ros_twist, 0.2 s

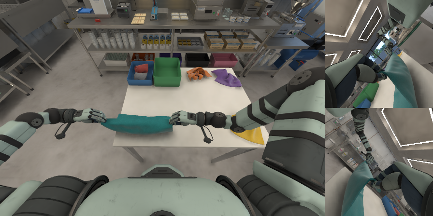R 353 -44 941, 10 70 -71, 9 71 70, 0, tips 12 30 106, 14 43 106, 6 42 107, -10 38 102. L 363 285 942, 6 -70 -71, -6 71 -70, 0, tips 12 -31 106, 16 -43 106, 4 -43 107, -11 -38 102. Base. Head 0 56. Camera 124 1 1411, 56 0 -83, 0 -100 0

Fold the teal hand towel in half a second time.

right_twist: {linear: {x: 0.005, y: 0.001, z: -0.092}, angular: {x: 0.00, y: 0.00, z: 0.00}}
right_gripper: {position: 0.000}
right_thumb: {thumb_x: 0.000, thumb_y: 0.000, thumb_z: 0.000}
right_index: {index_x: 0.000, index_y: 0.000, index_z: 0.000}
right_middle: {middle_x: 0.000, middle_y: 0.000, middle_z: 0.000}
right_ring: {ring_x: 0.000, ring_y: 0.000, ring_z: 0.000}
left_twist: {linear: {x: 0.014, y: 0.004, z: -0.095}, angular: {x: 0.00, y: 0.00, z: 0.00}}
left_gripper: {position: 0.000}
left_thumb: {thumb_x: 0.000, thumb_y: 0.000, thumb_z: 0.000}
left_index: {index_x: 0.000, index_y: 0.000, index_z: 0.000}
left_middle: {middle_x: 0.000, middle_y: 0.000, middle_z: 0.000}
left_ring: {ring_x: 0.000, ring_y: 0.000, ring_z: 0.000}
cmd_vel: {linear: {x: 0.000, y: 0.000}, angular: {z: 0.00}}
head: {pan: 0.00, tilt: 0.00}
